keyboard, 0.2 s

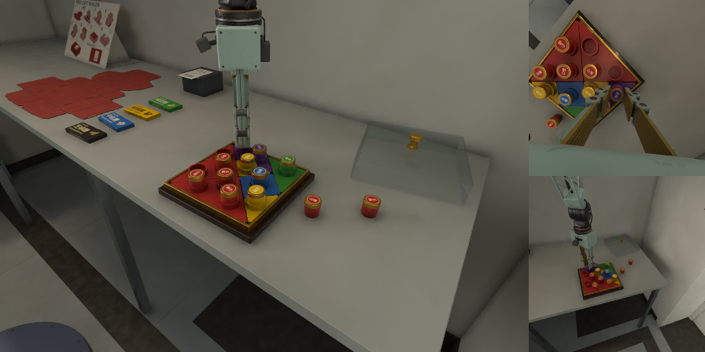R -47 329 647, 1 100 0, -4 0 100, 33. Base. Camera 1236, 1 57 82, 100 -1 0

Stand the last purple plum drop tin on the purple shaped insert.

> f6 x6
